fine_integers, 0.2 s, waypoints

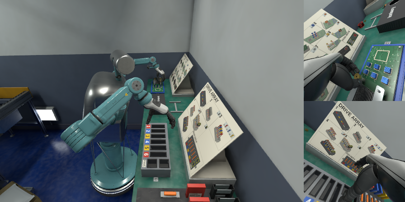R 339 -419 241, 0 0 -100, 94 -35 0, 96, tips 15 -12 123, 21 106 124, 4 106 125. L 540 469 66, -1 1 -100, -76 65 1, 18, tips 15 -30 124, 24 -62 126, 7 -64 126. Base. Camera 221 -965 701, 13 85 -52, 99 -17 -3
33881,-41946,24089,25781,17928,24,9600,1504,-1205,12306,2121,10566,12424,405,10634,12532,53990,46863,6558,13097,-28517,-221,1827,1547,-2959,12424,2382,-6175,12572,666,-6398,12589,0,0,0

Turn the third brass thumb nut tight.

33917,-41939,24068,25779,17928,18,9600,1500,-1198,12308,2123,10560,12426,403,10630,12534,54070,46893,6640,18846,-25109,-76,2308,1593,-2721,12424,2390,-6482,12574,662,-6515,12580,6,1,1
